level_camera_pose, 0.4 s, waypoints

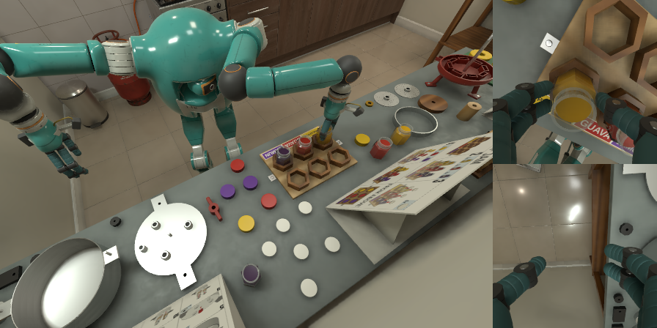R -505 481 367, -1 100 0, 48 1 -88, 64, tips 0 -41 146, 12 40 147, -12 40 147. L 245 589 543, 0 100 -1, -51 -1 -86, 44, tips 0 30 145, 12 -31 146, -12 -31 146. Base. Camera 1464, -5 82 58, 100 6 0
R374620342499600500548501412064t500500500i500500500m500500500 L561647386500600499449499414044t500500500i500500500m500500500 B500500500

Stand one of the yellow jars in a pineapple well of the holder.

Ri500500501m500500501 L561650386500600499449499414029t500477492i500520495m500520495
